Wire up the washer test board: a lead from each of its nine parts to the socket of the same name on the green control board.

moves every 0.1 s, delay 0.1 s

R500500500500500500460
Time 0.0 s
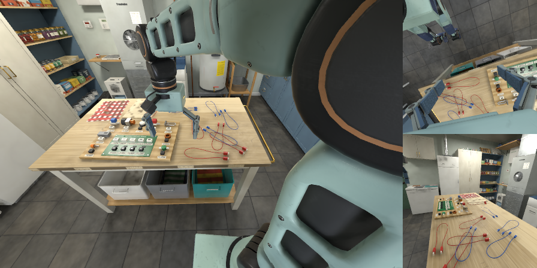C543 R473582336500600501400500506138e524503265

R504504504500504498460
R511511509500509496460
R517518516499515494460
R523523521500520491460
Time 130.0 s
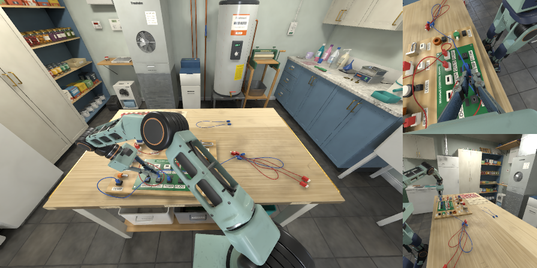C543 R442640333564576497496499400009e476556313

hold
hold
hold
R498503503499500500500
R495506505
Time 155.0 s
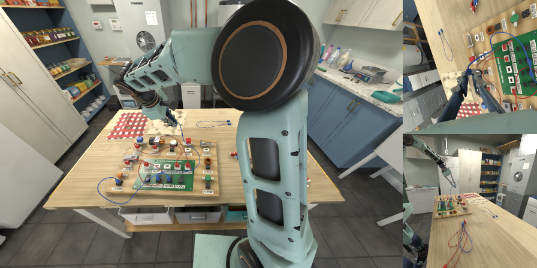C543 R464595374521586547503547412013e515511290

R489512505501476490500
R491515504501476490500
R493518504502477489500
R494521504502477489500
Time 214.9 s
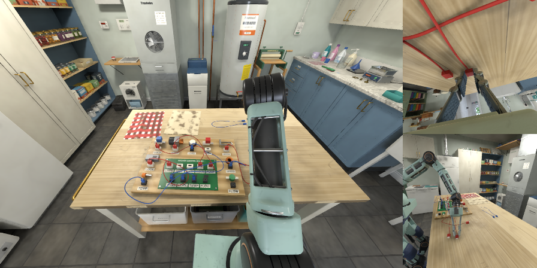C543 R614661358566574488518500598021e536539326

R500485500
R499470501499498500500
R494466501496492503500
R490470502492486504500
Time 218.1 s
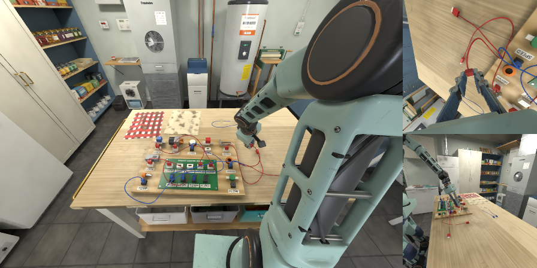C543 R562628370535587534433549445021e538507283

R499500500500499499500
R495499501499494498500
R491498502498489497500
R486498503497484496500
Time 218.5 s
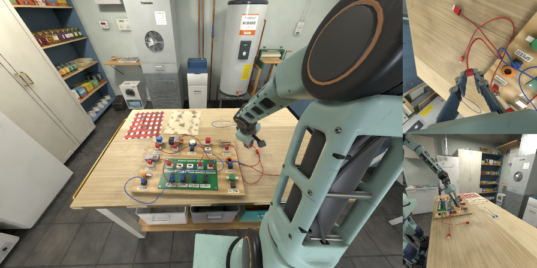C543 R561628370535587536437550440021e538507283

R482498504497479495500
R481498504497477494500
R480499504497477494500
R479499505498477493500
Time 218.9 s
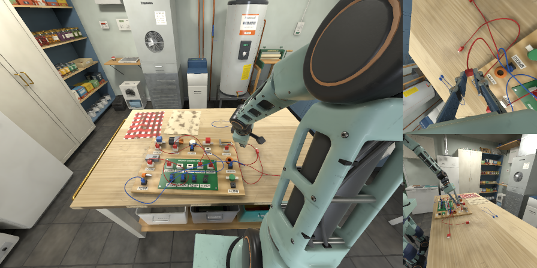C543 R553627372530586542464551422021e537506281

R480499505498477492500
R480500505498477492500
R480501504499477492500
R480501504499477491500
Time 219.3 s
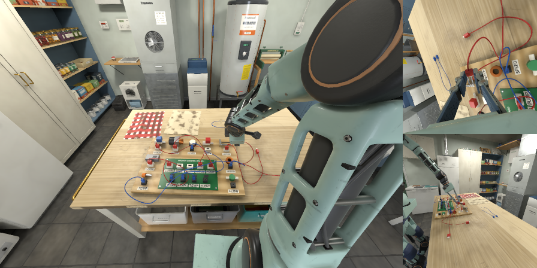C543 R544627374525584549499551414021e536506280

R480500504499478491500
R479500505500477490500
R480501505500478490500
R480501504500478489500
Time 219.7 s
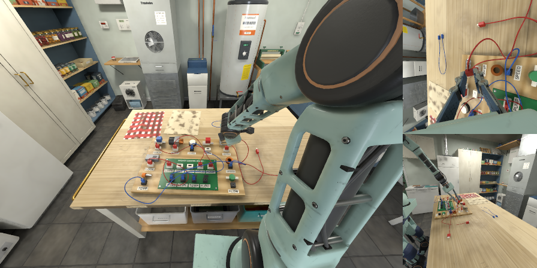C543 R535627376519581556536547419021e534506280

R480500505501478489500
R480500505502478488500
R480501504502479488500
R480500504502479488500
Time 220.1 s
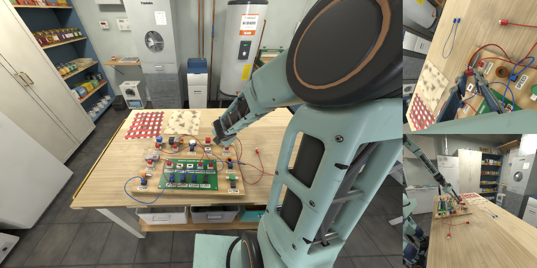C543 R526628378514577562568538437021e533506281

R479500505502479487500
R480500505502480487500
R480501505503480487500
R480501505503480486500e501503509
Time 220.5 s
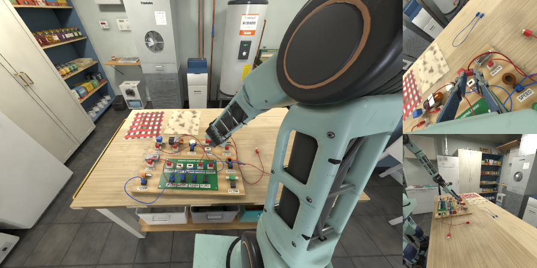C543 R517628380509573568590524463021e532507283

R481503504504480486500
R485510504504482486500
R487517503503484487500
R491524502502490492500
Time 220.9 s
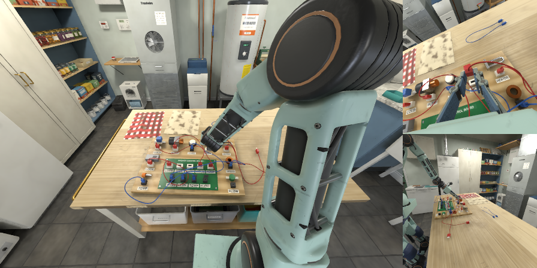C543 R510631382504568573600504491021e531509289

R497527500501496498500
R500521500
R500512500
R500505499
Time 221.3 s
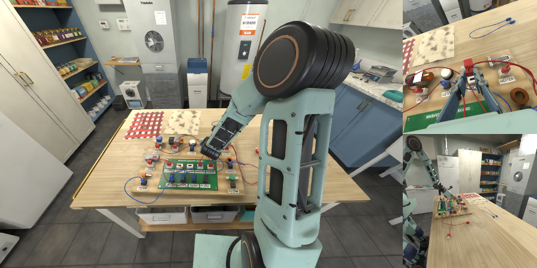C543 R508641382502567575600500498021e532515300

hold
hold
hold
R500504500501500498500
R500508500501500497500
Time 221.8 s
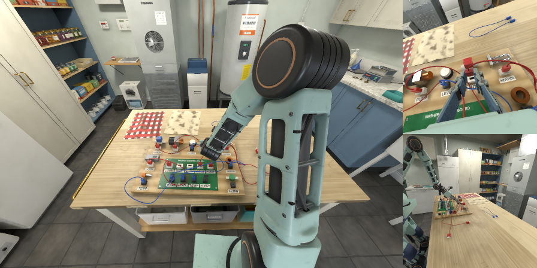C543 R508641382502567575600500498021e532516302

R499510501501500498500
R499509501501500498500
R500509500
R500508500
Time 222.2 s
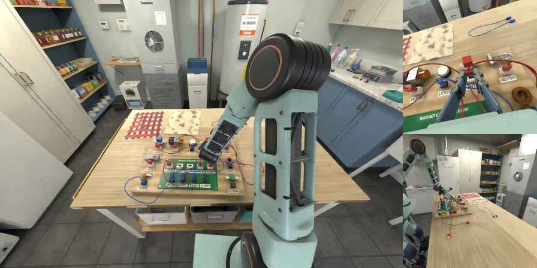C543 R508645382504565576600496498021e531519306

R501507500
R501505500
R500505500
R500505500
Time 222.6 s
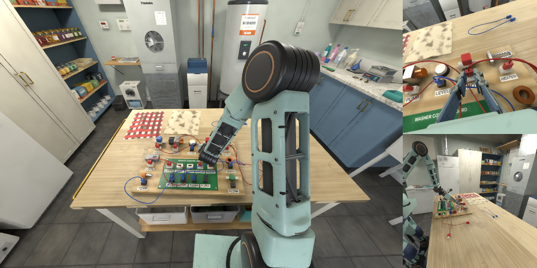C543 R508648382505565576600496498021e531522309

R500505500
R500508500
R500511501
R500514501
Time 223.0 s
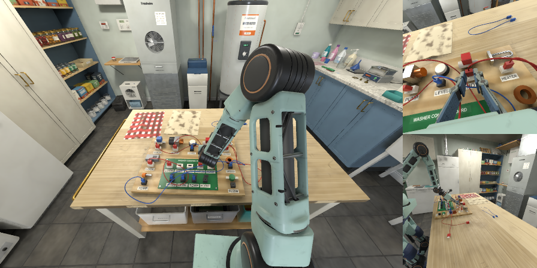C543 R508649383505564577600496498021e531523312

R501517500
R501520500
hold
hold
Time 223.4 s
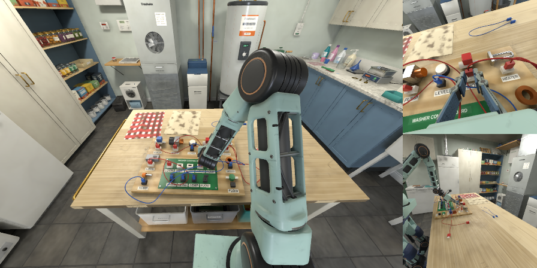C543 R507650384505561579600495498021e530525315

R502514500
R502509500
R502508500
hold
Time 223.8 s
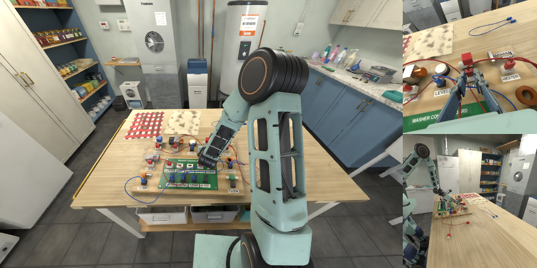C543 R507650383505563578600495498021e530524313

hold
R502501499
R502494499
R502487499498500500500
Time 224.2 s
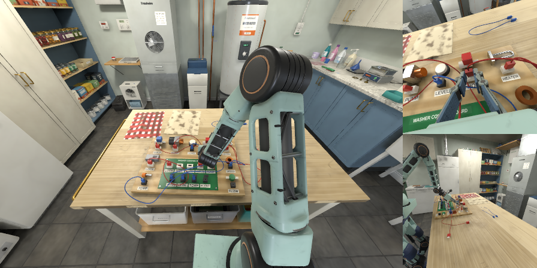C543 R508649383504564577600496498021e531523311

R501483500498500501500
R501487500498500501500
R502491500498500501500
hold
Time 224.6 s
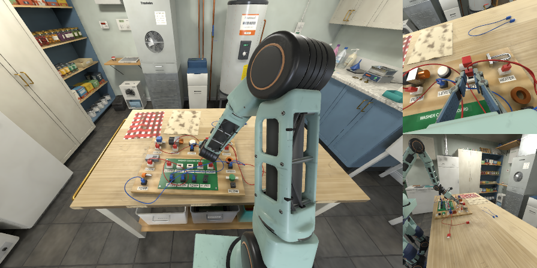C543 R508644383504567574600497498021e531518304

R501500500
R500502500
hold
hold
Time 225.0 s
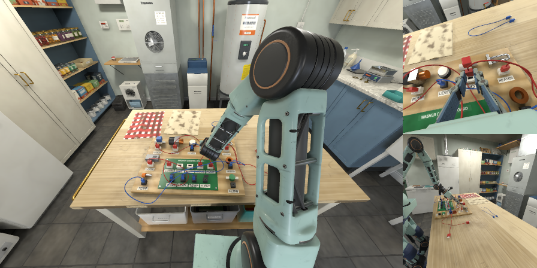C543 R509643382504568574600497498021e532517303

hold
R499496500503500500500
R499492500506500501500
R499494500506500501500
R499500500504500501500
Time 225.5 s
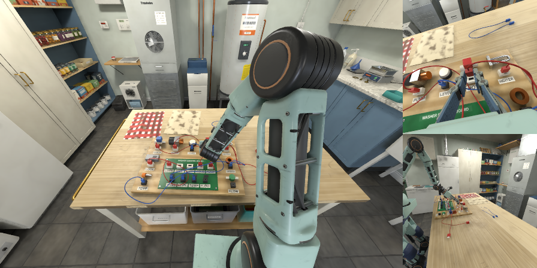C543 R509641382503564576600498498021e532517303

R499503501
R500503501501500500500
hold
hold
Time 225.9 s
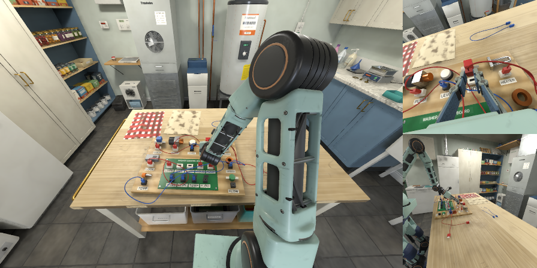C543 R508642383503561579600499498021e532518305

hold
R500505500
R499509500501501501500
R499510501
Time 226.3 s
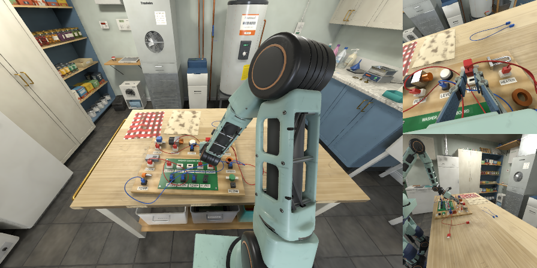C543 R508643383503561579600499498021e532519306

R499510500
R499510500
R500509500
R500508500
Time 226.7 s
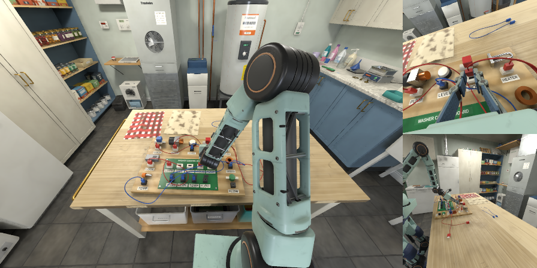C543 R508647383503561580600499497021e532523311

R500506500
R500505501
R500505500
R500507500
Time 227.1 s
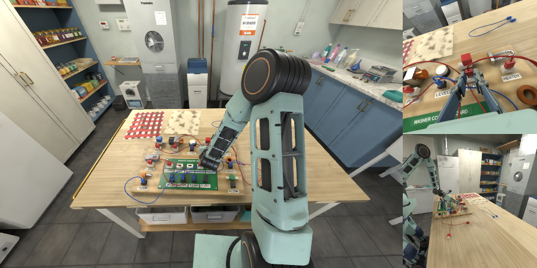C543 R508650383503560580600499497021e532525314

R500510500
R500513500
R500517501
R500520501
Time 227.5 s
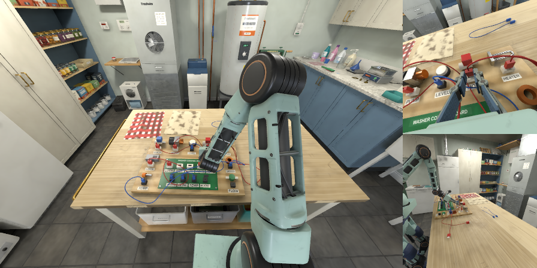C543 R508650384503558581600499497021e531527316

R500522500
R500522500
hold
R500515499
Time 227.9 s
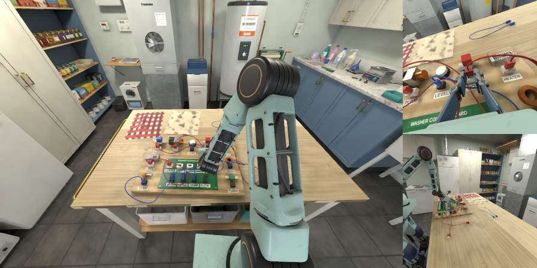C543 R508651384504556583600499497021e531529319

R500511499
R500510499
hold
hold
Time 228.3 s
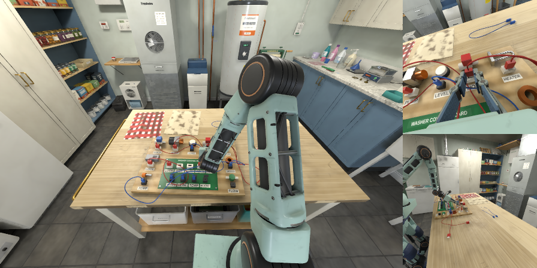C543 R508650384503558582600499497021e531527317

R499503499
R499496499
R500488498497500501500
R501483499498500500500
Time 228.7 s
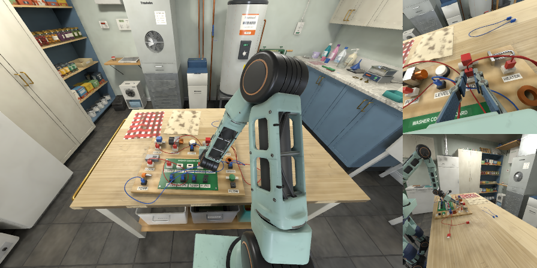C543 R508650383503561580600499497021e532525313

R501486499497500500500
R502492500497500500500
R501497500498500500500
R501501500
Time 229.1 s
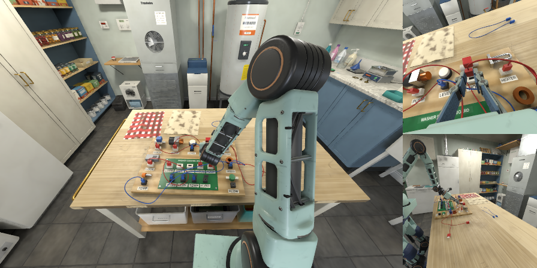C543 R508644383503563577600500497021e532519306

R500502500
hold
hold
hold
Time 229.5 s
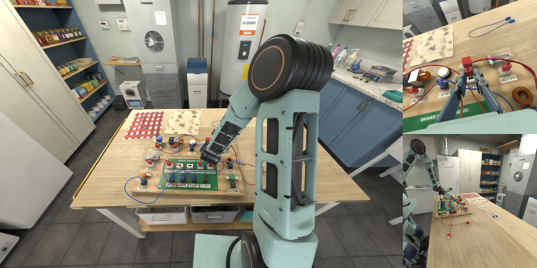C543 R509645383503564577600500497021e532519306

R500496500504500500500
R500492500508499500500
R500494500508499500500
R500498500506500500500
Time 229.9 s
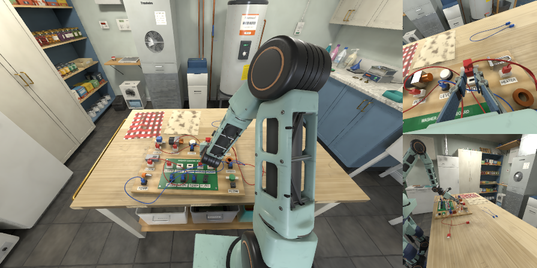C543 R509642383502558581600500498021e533520307

R500502500504500500500
R500503500502500499500
hold
R500501500
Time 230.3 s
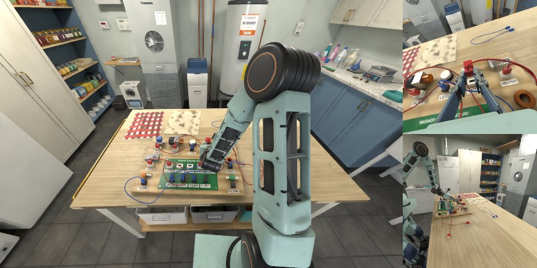C543 R508643382502554584600499498021e532522310

hold
hold
R499504500
R498508501
R498510501499501501500
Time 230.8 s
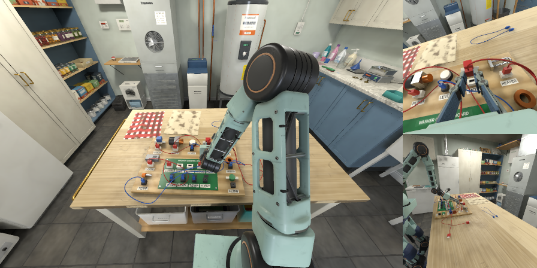C543 R508644383503554584600499498021e532523311

R498510500
R499509500
R499508500
R500507500
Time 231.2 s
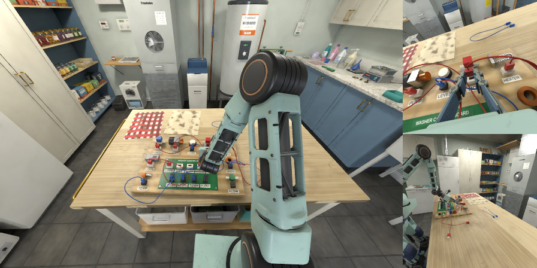C543 R508648383503555583600500497021e532526315

R500506500
hold
R500501500
hold
